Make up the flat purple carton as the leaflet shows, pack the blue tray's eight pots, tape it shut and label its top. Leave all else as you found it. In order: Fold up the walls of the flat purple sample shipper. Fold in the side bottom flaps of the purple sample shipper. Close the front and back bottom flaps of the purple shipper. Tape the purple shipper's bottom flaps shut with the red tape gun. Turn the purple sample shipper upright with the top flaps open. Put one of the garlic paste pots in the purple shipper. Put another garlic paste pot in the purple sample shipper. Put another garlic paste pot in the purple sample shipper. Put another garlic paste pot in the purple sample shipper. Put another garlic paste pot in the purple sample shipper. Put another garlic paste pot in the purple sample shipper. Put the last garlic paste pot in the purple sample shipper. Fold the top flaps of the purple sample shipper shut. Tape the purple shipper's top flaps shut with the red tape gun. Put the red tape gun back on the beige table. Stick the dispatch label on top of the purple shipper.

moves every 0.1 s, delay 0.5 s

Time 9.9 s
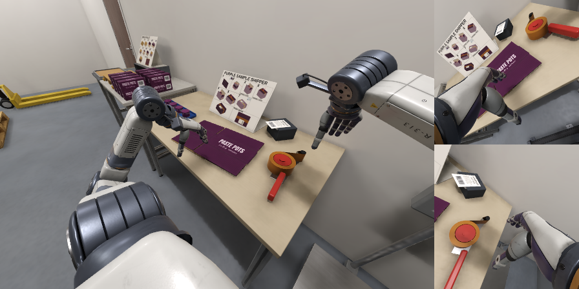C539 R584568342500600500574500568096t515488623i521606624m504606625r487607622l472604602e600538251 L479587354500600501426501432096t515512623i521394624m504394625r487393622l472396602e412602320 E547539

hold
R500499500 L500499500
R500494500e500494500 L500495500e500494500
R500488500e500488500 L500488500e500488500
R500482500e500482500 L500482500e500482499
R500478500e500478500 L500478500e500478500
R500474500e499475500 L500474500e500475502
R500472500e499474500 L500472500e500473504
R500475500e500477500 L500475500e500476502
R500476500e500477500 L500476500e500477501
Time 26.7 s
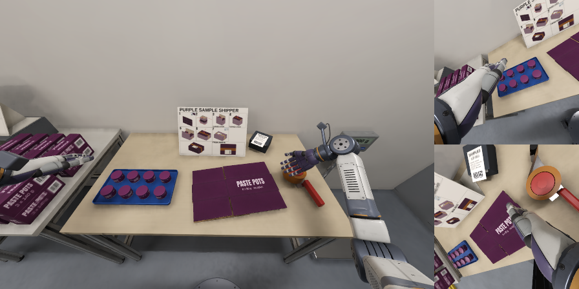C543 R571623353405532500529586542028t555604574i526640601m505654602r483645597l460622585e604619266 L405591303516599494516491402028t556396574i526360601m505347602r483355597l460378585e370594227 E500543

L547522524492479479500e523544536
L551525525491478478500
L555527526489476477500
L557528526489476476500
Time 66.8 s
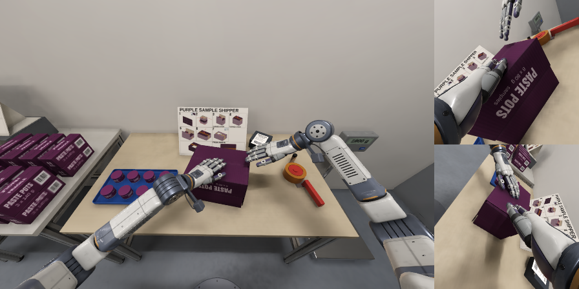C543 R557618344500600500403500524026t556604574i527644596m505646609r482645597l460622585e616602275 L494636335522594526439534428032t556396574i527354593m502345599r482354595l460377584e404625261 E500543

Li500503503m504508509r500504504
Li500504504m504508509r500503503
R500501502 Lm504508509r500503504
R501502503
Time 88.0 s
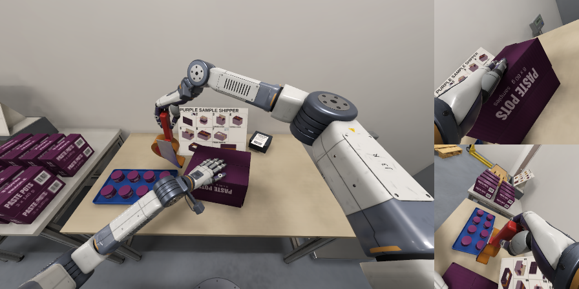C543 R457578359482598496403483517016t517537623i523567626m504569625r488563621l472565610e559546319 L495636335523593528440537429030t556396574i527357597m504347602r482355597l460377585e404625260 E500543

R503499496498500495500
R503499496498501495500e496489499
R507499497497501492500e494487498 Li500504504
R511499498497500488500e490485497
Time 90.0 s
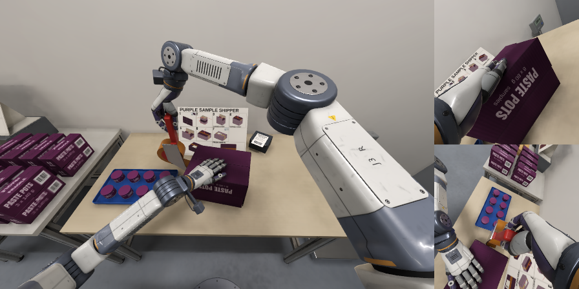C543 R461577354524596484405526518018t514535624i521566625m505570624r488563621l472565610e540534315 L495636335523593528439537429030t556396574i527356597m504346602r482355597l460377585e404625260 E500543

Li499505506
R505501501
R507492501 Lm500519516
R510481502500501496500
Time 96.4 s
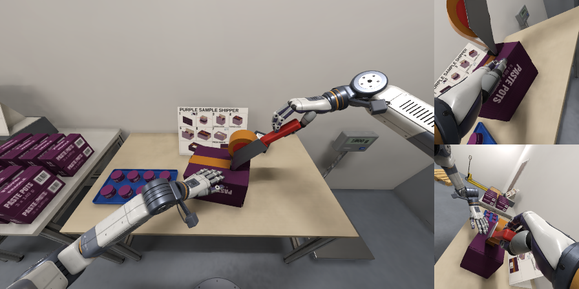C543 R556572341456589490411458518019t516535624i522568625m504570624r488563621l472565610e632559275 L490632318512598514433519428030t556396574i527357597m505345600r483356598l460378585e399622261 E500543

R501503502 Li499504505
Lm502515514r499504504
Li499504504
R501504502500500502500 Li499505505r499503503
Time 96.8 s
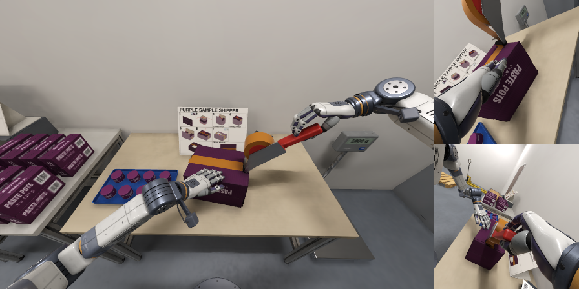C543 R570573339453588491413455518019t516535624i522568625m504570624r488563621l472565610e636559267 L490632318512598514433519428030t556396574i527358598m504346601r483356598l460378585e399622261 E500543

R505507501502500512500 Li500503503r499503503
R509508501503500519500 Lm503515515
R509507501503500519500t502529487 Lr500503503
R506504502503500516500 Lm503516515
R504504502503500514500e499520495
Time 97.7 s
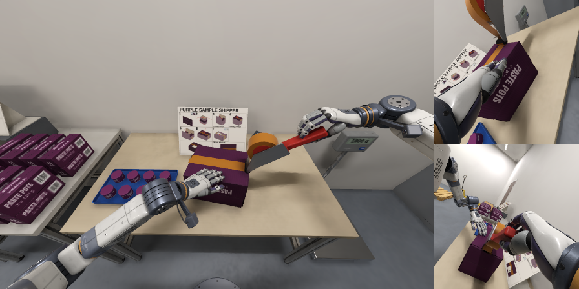C543 R573575338435576494424437516017t516535624i521566625m504567624r488563621l472565610e638562262 L490632318512598514433519428030t556396574i527357598m504345601r482356598l460378585e399622261 E500543

R516503499503500515500e488535497 Li499502502
R521501498502500511500e491524497
R523501497502500511500e491521498 Lm503518516r499502502
R521504497502500511500e489522499 Lm503518517
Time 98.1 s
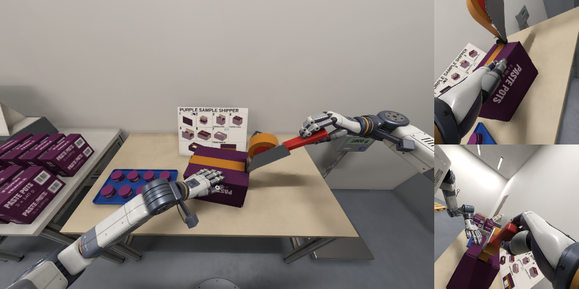C543 R575577338422562497438422512016t516536624i521566625m504567624r488563621l472565610e636574260 L490632318512598514433519428030t556396574i527357598m504346601r482356598l460378585e399622261 E500543

R517510498502500509500e487523500
R511512499501500506500e488520501 Li500502502m503518517r500502503
R504508500 Lm503519517
R501502501
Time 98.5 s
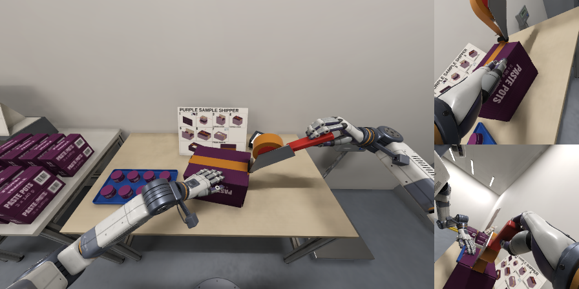C543 R580578337411545500455411509016t517536624i521567626m504568624r488563621l472565610e632588259 L490632318512598514433519428030t556396574i527357597m504346601r482356598l460378585e399622261 E500543

R500500502500499502500 Li500502503r500502502
hold
Lm503520517r499501501
R500500501501500502500 Li499502502r499502502
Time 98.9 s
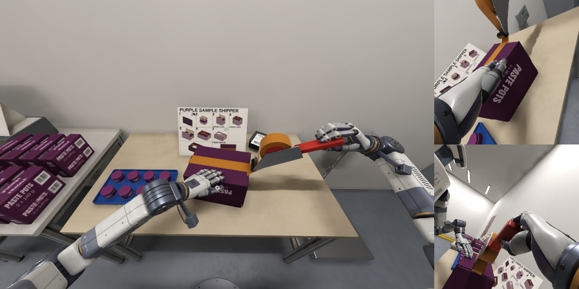C543 R587581335406535501465407508016t517536624i521567626m504568624r488563621l472565610e628597258 L490632318512598514433519428030t556396574i527357597m504345601r482355598l460378585e399622261 E500543

Li499501501m502520518
R501503502500500502500t501527488i499475490
R502512503499500500500e494508504 Lr500502501
R501520504500499501500e487516507
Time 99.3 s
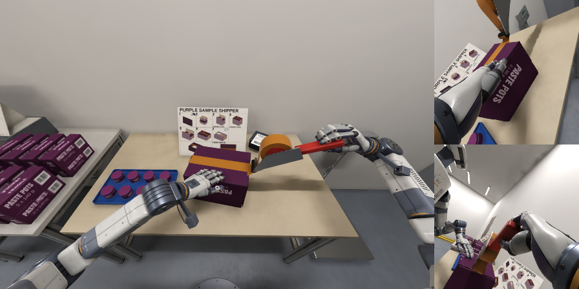C543 R587582335406535500465406507016t517536624i521567626m504568624r488563621l472565610e627598259 L490632318512598514433519428030t556396574i527357597m504346601r483355598l460378585e399622261 E500543

R498522505501499507500e479526508 Lm503521519
R497522505503499514500e472532509 Lr500503503
R501524503504500519500e465536510 Lr500502503
R503525501504500519500e463533511 Lm503522519
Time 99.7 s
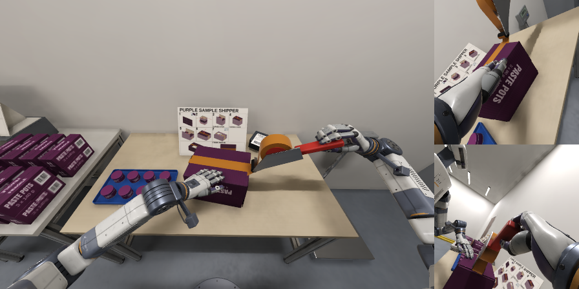C543 R587582335406534500466406507016t516536624i521567626m504568624r488563621l472565610e627598259 L490632318512598514433519428030t556396574i527357597m504346601r482355598l460378585e399622261 E500543

R502522500502500513500t501533485i499479491m500495497e471523509
R500519501e483512507
R498518502t501536484i499481492m500497498e491506505 Lr500501502
R498515502e493504504 Li500501501m503522519
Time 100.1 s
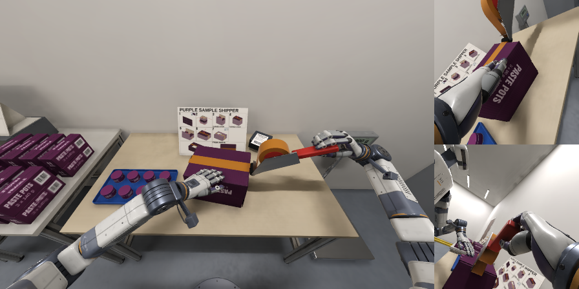C543 R587589336404528500472404505016t517535624i521566625m504566624r488563621l472565610e620606262 L490632318512598514433519428030t556396574i527357597m504346601r482356597l460378585e399622261 E500543

R497509502e494503503 Lr500501501
Re496502502 Lr500501501
hold
Lm503523519
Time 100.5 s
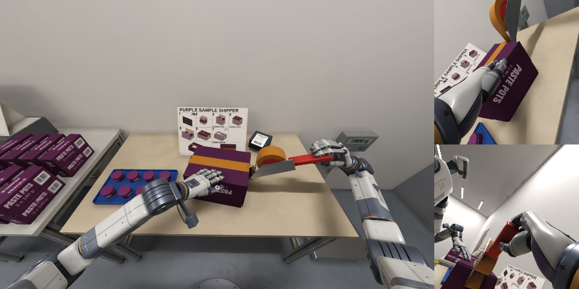C543 R589598336401514501486401503019t516530625i522563624m504564622r488563621l472565610e610615265 L490632318512598515433519428030t556396574i527357597m504346601r482356598l460378585e399622261 E500543

Li500501500r500501501
R497497501
R495493501
R493491501 Li500502502r499500500
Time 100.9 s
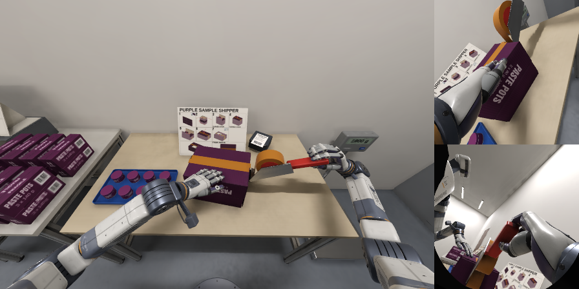C543 R588602336401514501486401503019t516530625i522564624m504564623r488563621l472565610e609615265 L490632318512598515433519428030t556396574i527357597m504346601r482355598l460378585e399622261 E500543

R492489501 Li500501502
R489485502500501501500m500497499
R485479504499501496500 Li500502502m503523520
R482475505499500493500 Li500500501r501500500
R481474505499499493500
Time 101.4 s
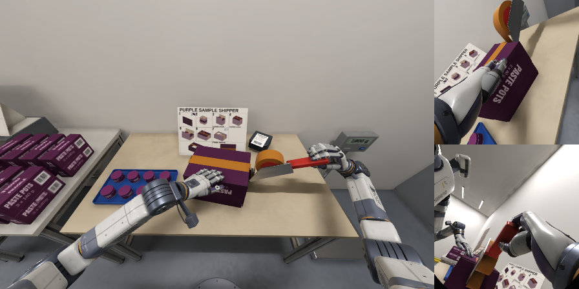C543 R588601336401514501486401503019t516530625i522564624m504564622r488563621l472565610e609615265 L490632318512598515433519428030t556396574i527357597m504346601r482356598l460378585e399622260 E500543

R482475505499500493500 Lm502524520
R482475505498500493500 Li499502502
R481476505498500492500 Li499504504
R479479506498500492500 Li499503502m502525520
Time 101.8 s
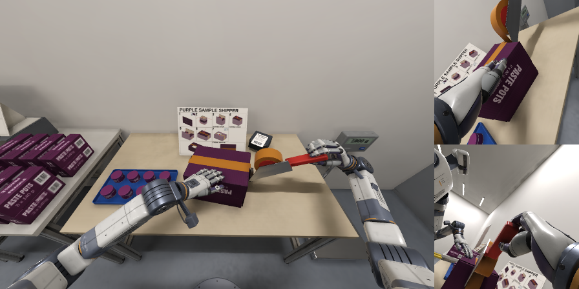C543 R584596336402520502480402505019t516529625i522564624m504564623r488563621l472565610e610615263 L490632318512598515433519428030t556396574i527358598m504346601r482355598l460378585e399622260 E500543

R478481506498501492500 Li500499499
R477481507498500492500t503537484i498481493 Li500499499
R477482507499500492500e507485510
R478483506499500492500e506485511
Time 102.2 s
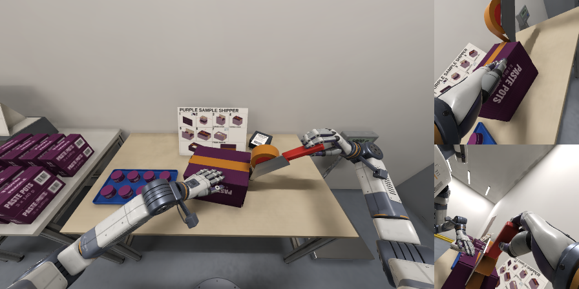C543 R578587338407536500464407508019t515530625i522564624m504564623r488563621l472565610e615611263 L490632318512598514433519428030t556396574i527357597m505346601r483355597l460378585e399622261 E500543

R486488504499501496500e503491507
Re499499504
R508499500501500503500 Lm502525521
R520502497
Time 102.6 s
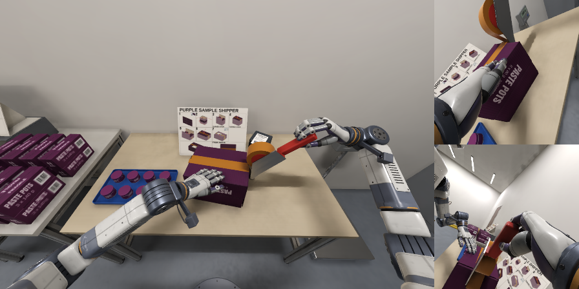C543 R570579339414551498449414511019t515530625i521564624m504564623r488563621l472565610e618606267 L490632318512598515433519428030t556396574i527356597m504347602r483355597l460378585e399622261 E500543

R532504495501500506500t504538482m500498499 Lr499500500
R540508494501500508500
R540508493502500510500
R536508494502500510500t506536484m501495499
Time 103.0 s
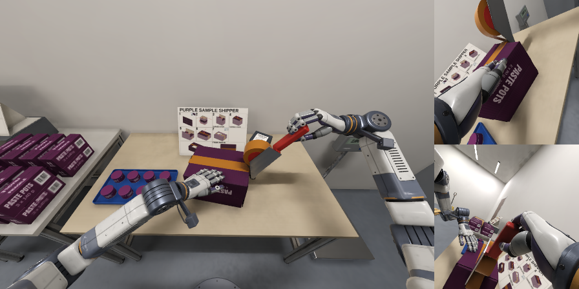C543 R564575340420560497440421513019t515530625i519564624m504564623r488563621l472565610e620600269 L490632318512598514433519428030t556396574i527356597m505346601r483355597l460378585e399622260 E500543

R522505497501500507500
R510503500
R501501501500499502500 Lm502526521
R500500501
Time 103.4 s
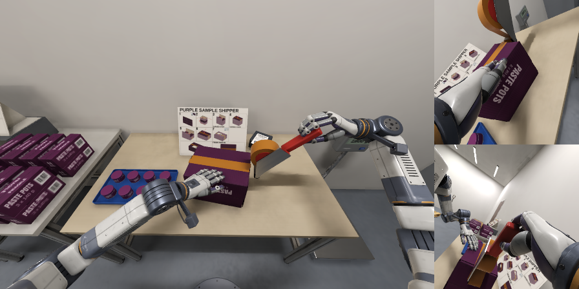C543 R575576338417556498444418512018t513532624i519565624m504566623r488563621l472565610e622601266 L490632318512598514433519428030t556396574i527356597m505346601r482355597l460378585e399622260 E500543

hold
R504502503503499497500 L499508499
R512509507508497489500t506537483 L499498499m501526521
R521516510512495481500 L499487500m501526521
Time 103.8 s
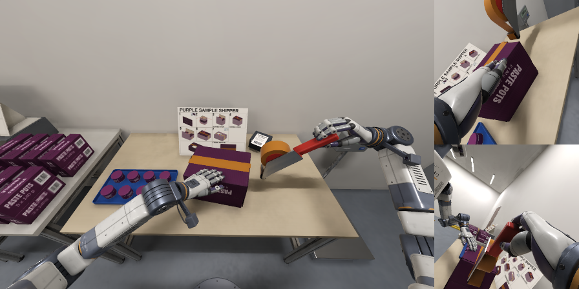C543 R585578336413549499451413511018t513532624i519565624m505566623r488563621l472565610e622602264 L490632318512598514433519428030t556396574i526356597m505346601r482355597l460378585e399622260 E500543

R527520511515493476500 L499479501
R528521511517492474500e508470518 L499475500495500504500
R527520510517492473500e509470513 L499473499m498511506
R528520509517492473500 L494474501m499494496
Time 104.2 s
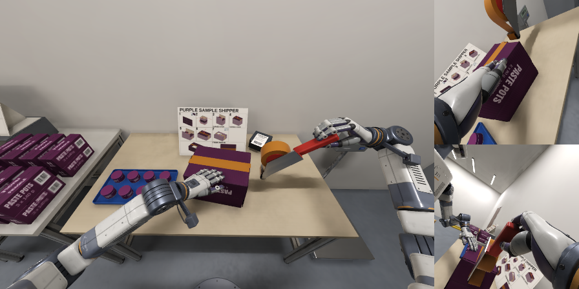C543 R585579336414550499450414509018t513532624i519565624m505566624r488563621l472565610e622602265 L490632318512598514433519428030t556396574i526356597m505347602r482355597l460378585e399622261 E500543

R528521508517492473500 L481481504m499479484
R527523508518492473500t507536483m499494498 L470488507498498497500m499478482
R524524506518492473500 L467492508495493489500m499485487
R521528502518494477500 L471494509491489481500m500494494
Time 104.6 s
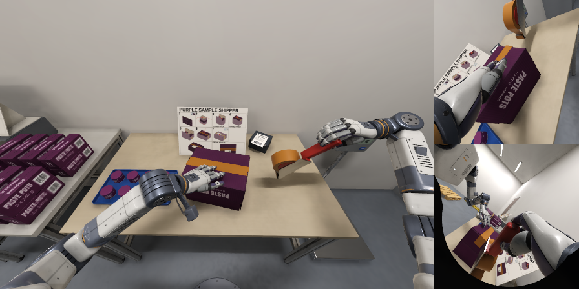C543 R595587340433574504426434488018t513532624i519565624m505566624r488563621l472565610e624592272 L489624317509599510432513428019t556396574i526356597m506369621r482355597l460378585e401620268 E500543

R516537494519498490500 L476495508489486476500m500498498
R513544487520502502500 L479496508489484474500m500499499
R509549483520503509500 L481497508488483473500
R506546482518503509500t504533484i501478492m501492496e506518449 L482499507488484474500
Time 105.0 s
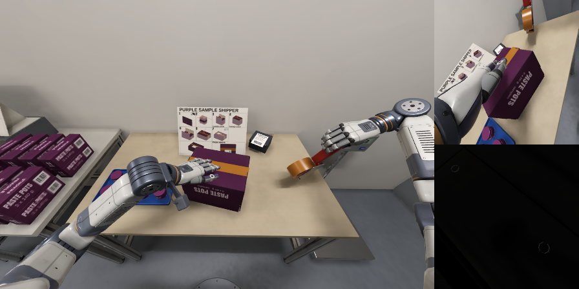C543 R608597344465592518410472468018t514533624i520565624m505567625r488563621l472565610e626584274 L483616319508599508433511427027t556397574i526356597m505353609r482355597l460378585e398615271 E500543

R503544484514503509500e501518460 L482502508488484474500
R503542487511502508500t512532485i500479493m500487495 L484504510488484473500
R503542489509502507500t516531485i498481493m499485494 L486508511488483473500e519519465
R502542489508502507500t520531485 L490514513488483473500
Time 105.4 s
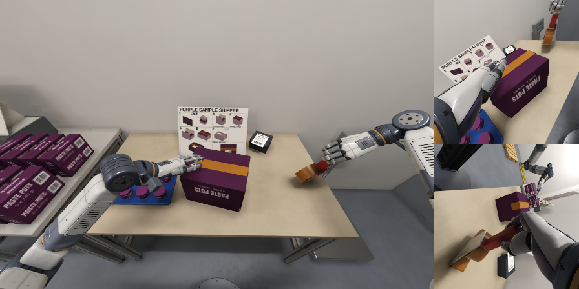C543 R616612344480589541408497461017t515535624i519566624m504568625r488563621l472565610e631587261 L474613322538592498452518414030t556396574i526356597m504347602r482355597l460378585e389615255 E500543

R501542489506502508500t521532485 L494524517488484473500
R501538491506501507500t521533484m500487496 L497532520488484473500
R500534493504501506500 L500538522488484473500
R500529496502500504500t521534483m500489496 L503538521488484475500
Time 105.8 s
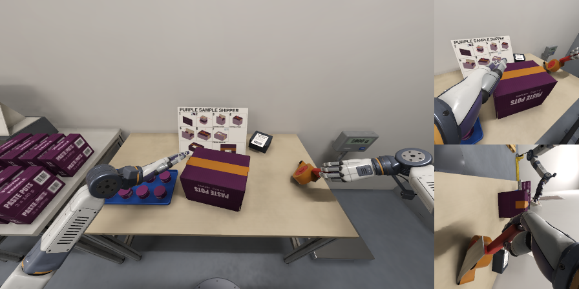C543 R618628339473574561407496464017t505536623i522563624m505573625r488563621l472565610e632595245 L468612325570571497479516403030t556396574i526356597m504346602r482355597l460378585e389619241 E500543

R500527497501500504500 L504535518489486478500
R500526498501500504500t521534483m500490497 L503526513492489483500
R499525498501500504500 L502514507496494491500
R499524498501499503500t515534483i499478492m500493498
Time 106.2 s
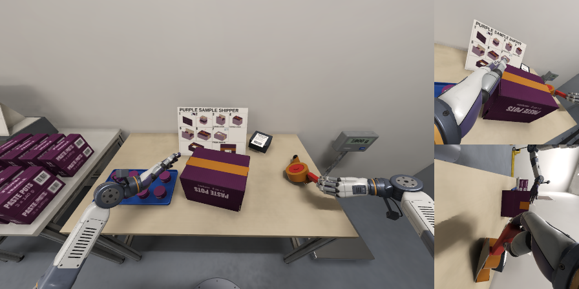C543 R618644335469563571406493466017t506534623i521563624m504570624r488563621l472565610e627605238 L466619332592539506505502400030t556396574i526356597m504346602r482355597l460378585e401628229 E500543

R500523499502500503500t508533484
R500519499t503520492i499485495m500498499 L499500500
R500510500500500500500t499503499i500497499m500499500
Rt499498500i500501500m500501500r500502500l500502500
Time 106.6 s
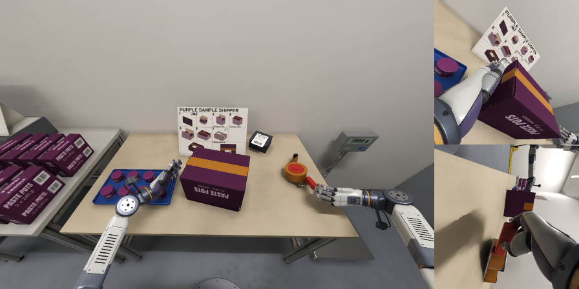C543 R619655333467557576406490467017t513534624i521566625m503567623r488563621l472565610e622611238 L467632340597511520522483404030t556396574i526356597m504346602r482355597l460378585e416635225 E500543

Rt500496500i500503500m500502500r500504500l500504500
Rt501489500i500508500m500507500r500510500l500510500
R500500500500500501500t499484500i500510500m501512501r500511500l500511500
Rt497488500i500504500m501509501
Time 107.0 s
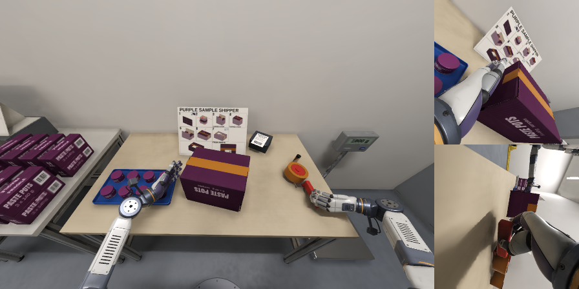C543 R619664333466553578406488467016t521535624i521567625m503566623r488563621l472565610e618614241 L467633340597509522523481405030t556396574i526356597m504346602r482355597l460378585e417635225 E500543

Rt497495500m501501501
Rm500497501
hold
Rt499500500
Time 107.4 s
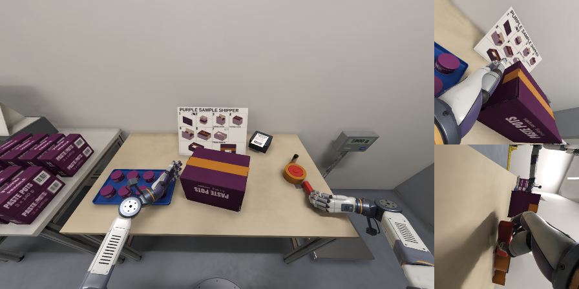C543 R619665333466554577406489467026t519530624i521571625m503570623r488568621l472570610e618614241 L467633340597509522523481405030t556396574i526356597m504346602r482355597l460378585e417635225 E500543

hold
R500495499t499490500i500510500m500510500r500510500l500510500
R500484498t499484500i500515500m500515500r500516500l501512499e507493490
R501472497m500513500r500513500l501509499
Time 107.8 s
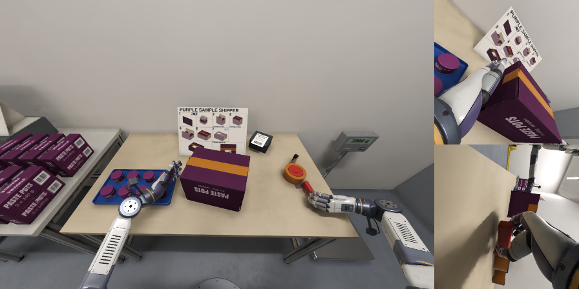C543 R619665333466553577406488467043t516518624i521576625m504576625r487576621l472577610e618614242 L467633340597509522523481405030t556396574i526356597m504346602r482355597l460378585e417635225 E500543

R501463496t500493500
R501459495l500502500
R501461495l499503499
R501469496
R500483499
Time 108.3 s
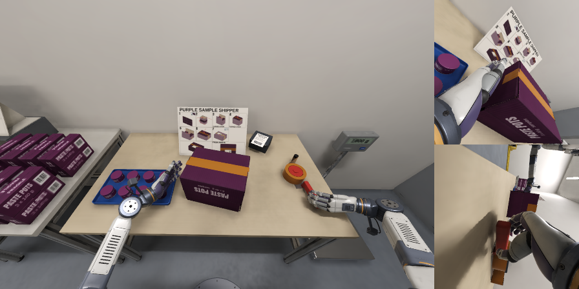C543 R618662332466553577406488467059t515510624i521584626m504584625r487585622l472586610e619613240 L467633340597509522523481405030t556396574i526356597m504346602r482355597l460378585e417635224 E500543

Rl500502499
R500500500
hold
hold
